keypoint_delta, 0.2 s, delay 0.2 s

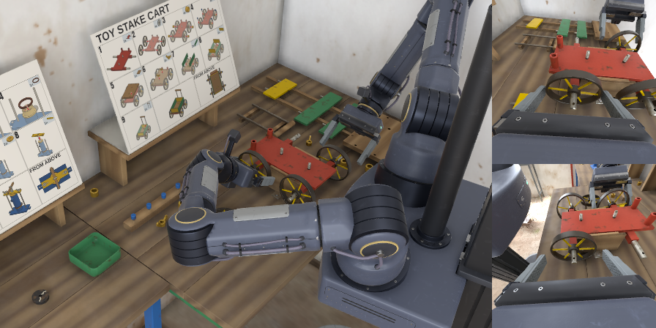R 323 1086 1388, -53 55 -65, -77 0 63, 110. L 81 1107 1313, 53 55 65, 77 -1 -63, 110. Base. Camera 1967, 4 64 77, 100 -6 0

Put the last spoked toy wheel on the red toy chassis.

R497485498502504503502504503 L495496494 B500500500
